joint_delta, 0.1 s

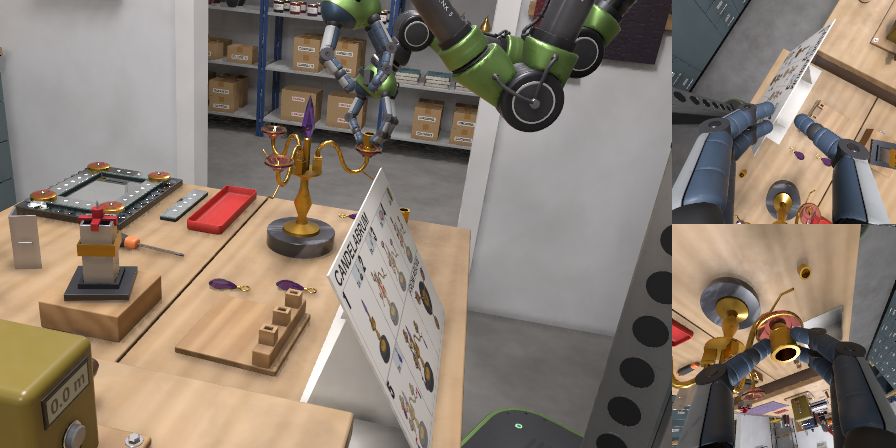R joints -46 25 74 -3 -63 -136, 475 256 251, -23 33 -91, -96 -20 17, 18, tips 0 -20 144, 12 15 145, -12 15 145. L joints 38 7 130 -34 -103 166, 287 545 431, -48 23 -85, 57 81 -11, 22, tips 0 20 146, 12 -19 147, -12 -19 147. Torso joints 833. Base. Camera -289 1292 602, 58 -72 -39, -75 -65 9

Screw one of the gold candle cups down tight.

R500499503499497503487t500499500i500499500m500499500 L500500501500500500499t500500500i500500500m500500500 B500500500
